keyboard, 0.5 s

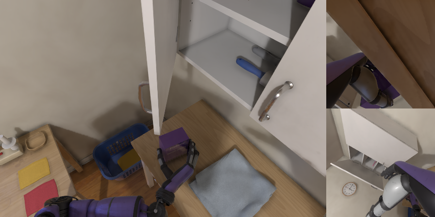R 146 307 -137, -77 -11 62, 62 6 78, 168, tips 26 -19 216, 37 182 218, 7 183 219, -22 184 213, -49 181 180. L 46 978 477, -21 0 98, -98 0 -21, 145, tips 27 -2 218, 37 -178 220, 7 -168 220, -21 -170 213, -49 -171 185. Camera 1919, -1 79 62, 100 1 0

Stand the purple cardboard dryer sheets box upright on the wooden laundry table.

L> z21 thumb -1 18 -1 index -1 -4 -1 middle 0 -9 0 ring -1 -8 0 little 0 -7 -5
